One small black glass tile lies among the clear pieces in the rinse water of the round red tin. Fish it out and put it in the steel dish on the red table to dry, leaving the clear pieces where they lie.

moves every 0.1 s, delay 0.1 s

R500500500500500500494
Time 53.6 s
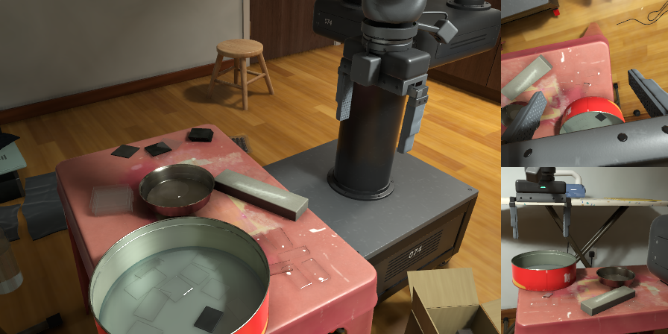C533 R542578396500600501557500418110e551433446

R495502497500499500500
R487505492500497500484
R478508486500494500500
R470511481500492500471
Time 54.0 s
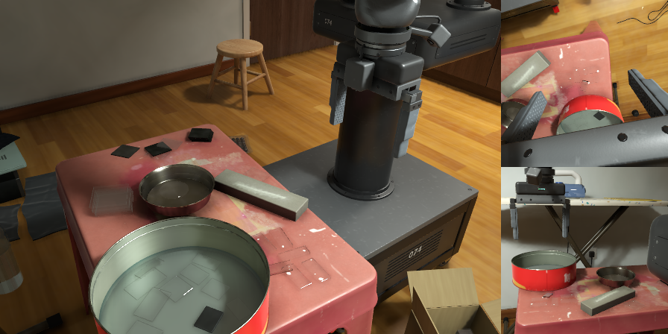C533 R538580393500600501559500419110e549435445

R463513477500491500500
R460515475500490500471
R458515473499489500500
R457516473499489500476
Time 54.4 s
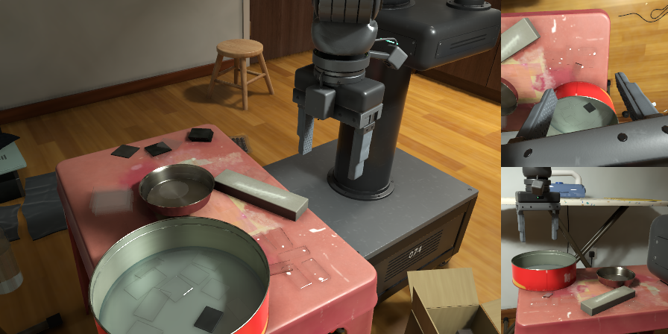C533 R523586383500600501570500429075e539443439

R457516473500489501500
R457517473500489501483
R458518473499489500500
R458520473499489500500
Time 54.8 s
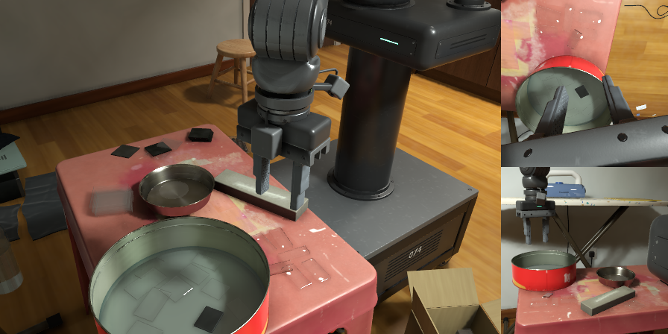C533 R505593372500600501581500441044e527456434

R460523474499489500500
R461526475500489501500
R467527479500490501500
R474528483499492500500
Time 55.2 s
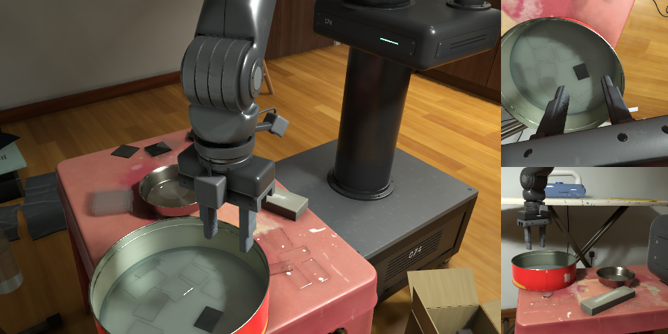C533 R488603361500600501589500454044e516474430

R481524488499496500500
R488519492
R494511495
hold
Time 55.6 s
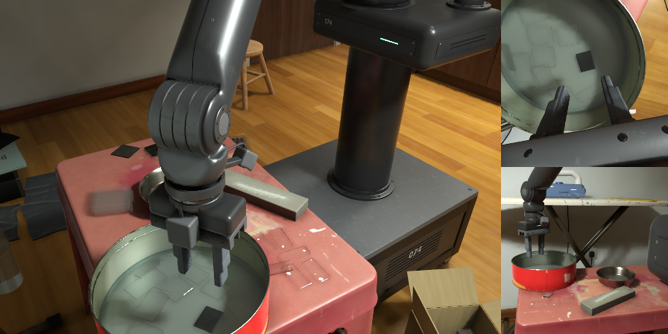C533 R481612356500600500591500459044e511489428

hold
hold
hold
R500500500500499500500
R501502500
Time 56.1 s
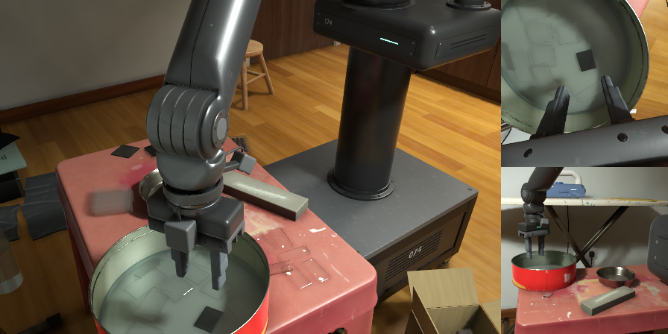C533 R481613356500600500591500459044e511490428

R502509501
R503517501
R503525501
R503530501
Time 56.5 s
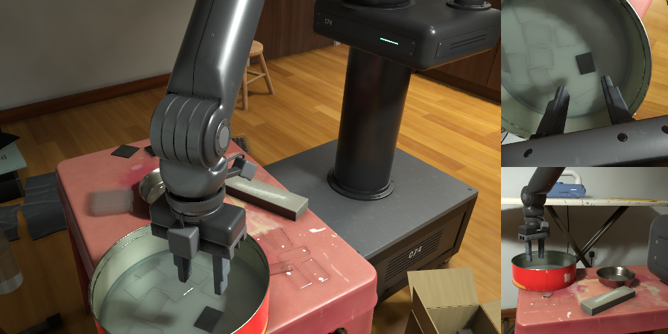C533 R481616356500600500592500460044e511493427

R502533501
R500531501
R500526501
R500520500
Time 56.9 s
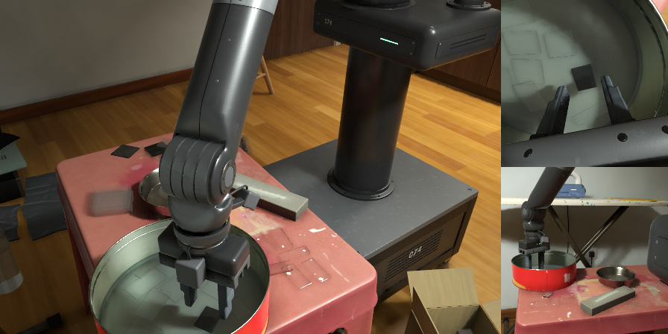C533 R482631357500600500592500460044e511506425

R500515500
R500511501
R500505500
R500505500
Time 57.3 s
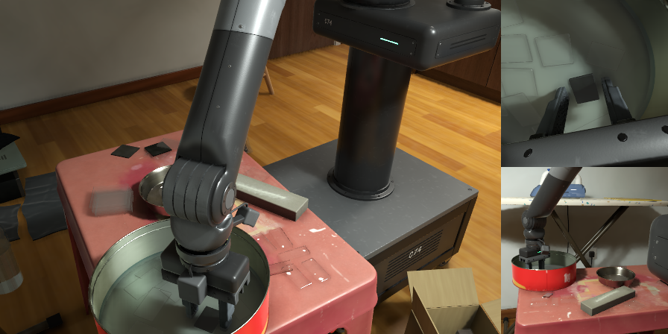C533 R482636357500600500592500460044e511510425

hold
hold
R500502501
R500500501500500500480
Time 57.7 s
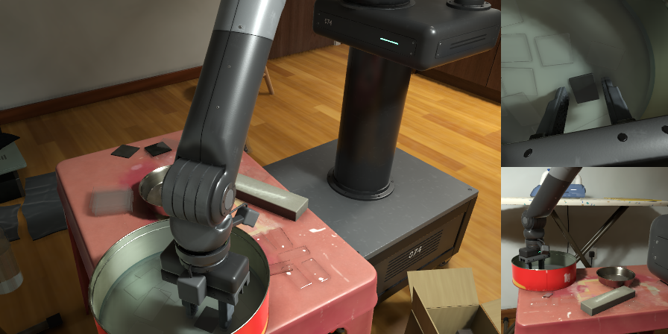C533 R482636356500600500592500460044e511510425

R500499501
R500499500
hold
hold
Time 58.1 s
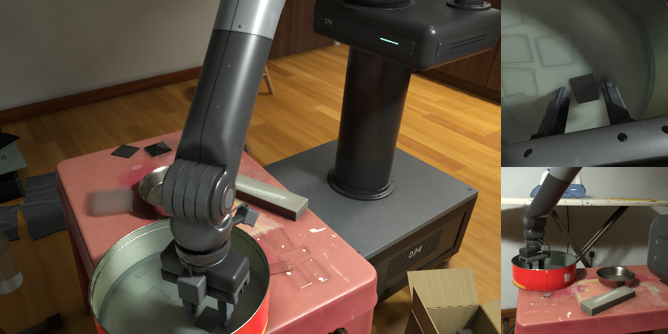C533 R482636357500600500592500460038e511509425

hold
hold
hold
R500498500
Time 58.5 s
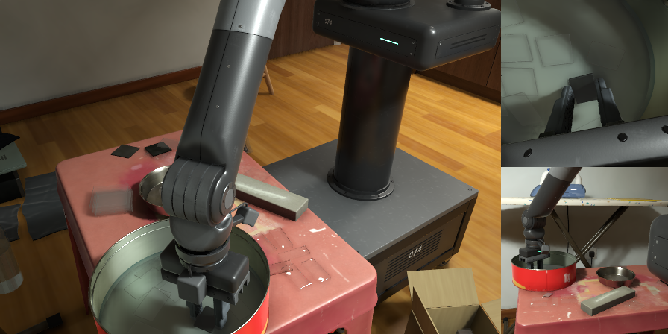C533 R482636357500600500592500460030e511509425

R500492500
R500485500
R499475501
R500467502
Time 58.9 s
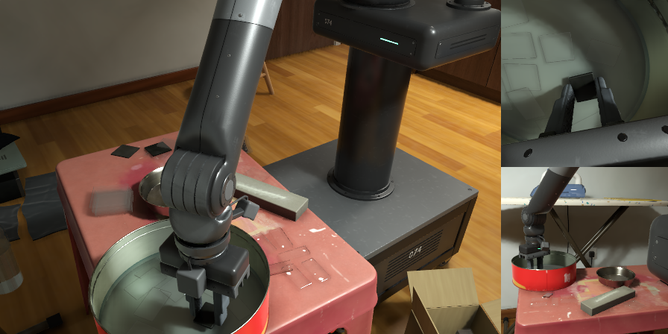C533 R482631357500600500592500460030e511506425

R499460502
R499460504
R498465505
R499474505500500500500
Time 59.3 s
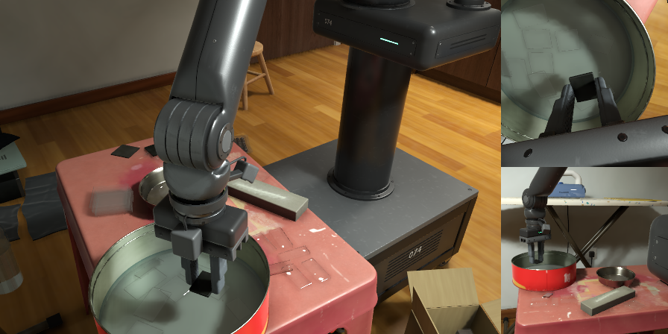C533 R482616358500600500592500460030e511492427

R500486503
R500495501
hold
hold
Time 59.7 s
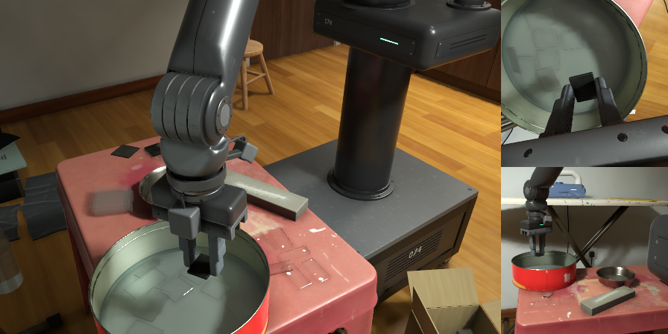C533 R481610359500600500592500460030e511486429

R497498509500498500500
R494496520500495500500
R491493531500491500500
R489494538500489500500
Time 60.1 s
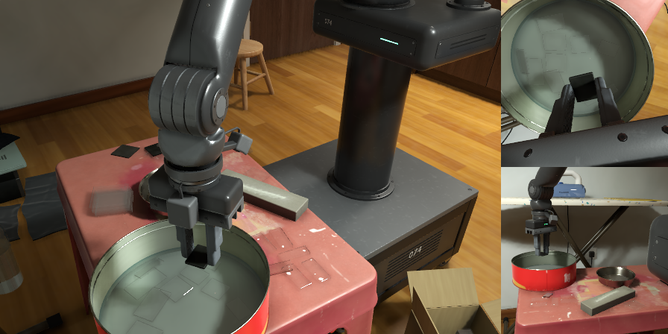C533 R480609364500600500594500465030e510483431

R487494545500487500500
R486496549500486500500
R485498551501485500500
R485501551501485500500
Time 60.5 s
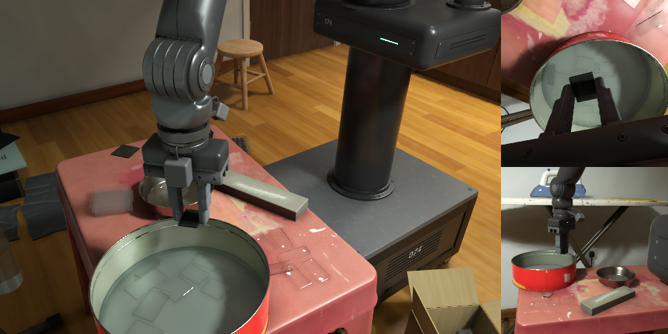C533 R474607383500600499599500483030e503472441

R486504551500485500500
R486507551500486500500
R486513550501486500500
R486517547501486500500
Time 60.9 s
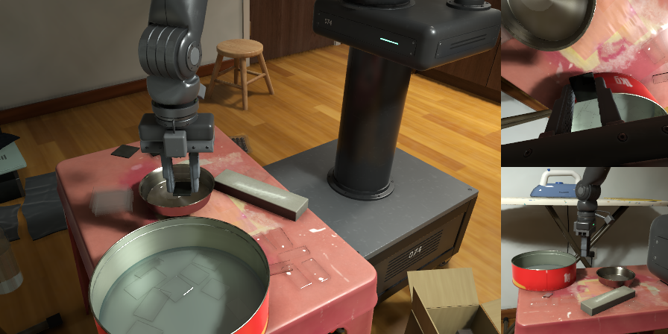C533 R468610405500600500600500505030e495467453

R489521539500487500500
R492522530500489500500
R495521520
R496516512500498500500
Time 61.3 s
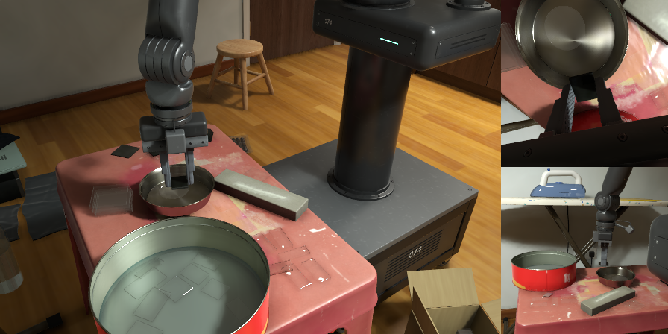C533 R464619420500600500597500522030e487470460

R498509505
R499502502
hold
hold
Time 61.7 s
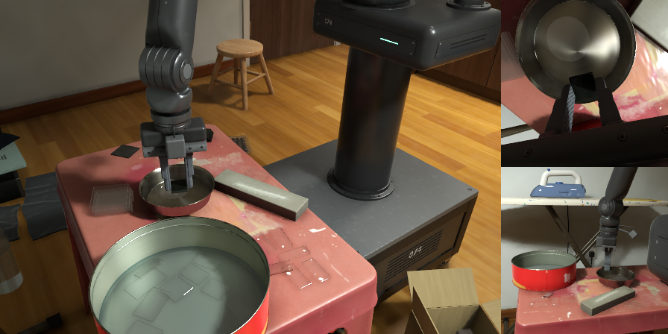C533 R463622422500600500597500523030e485473461

R499505500
R499511501
R499517501
R500518500
R500516500
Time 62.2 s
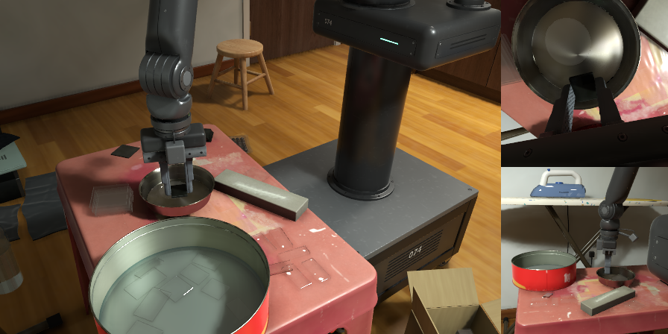C533 R462627422500600500597500523030e484478460

R500513500
R500510500
R501509500
R500505500
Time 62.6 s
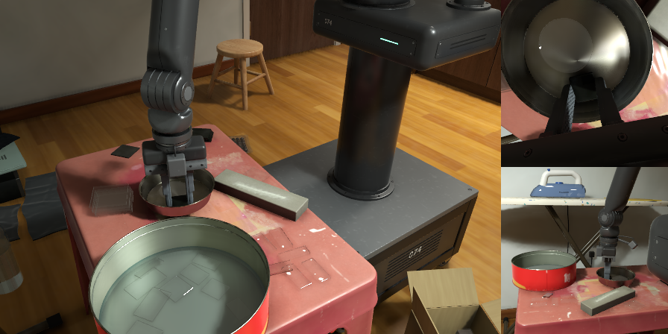C533 R462632422500600500597500523030e483481459

hold
hold
R500500500500500500510
hold
hold
